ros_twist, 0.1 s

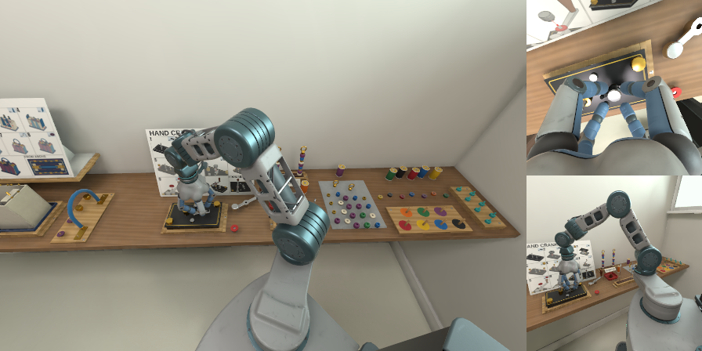R 525 -49 82, 0 0 -100, -97 23 0, 37, tips 0 -28 157, 28 0 157, 0 28 157, -28 0 158. Base. Head -43 45. Camera 0 107 742, 52 -48 -71, -68 -73 0

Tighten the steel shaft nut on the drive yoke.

twist: {linear: {x: 0.001, y: 0.007, z: -0.061}, angular: {x: 0.03, y: 0.03, z: 0.40}}
gripper: {position: 0.037}
thumb: {thumb_x: 0.000, thumb_y: 0.000, thumb_z: 0.000}
index: {index_x: 0.000, index_y: 0.000, index_z: 0.000}
middle: {middle_x: 0.000, middle_y: 0.000, middle_z: 0.000}
ring: {ring_x: 0.000, ring_y: 0.000, ring_z: 0.000}
cmd_vel: {linear: {x: 0.000, y: 0.000}, angular: {z: 0.00}}
head: {pan: 0.00, tilt: 0.00}
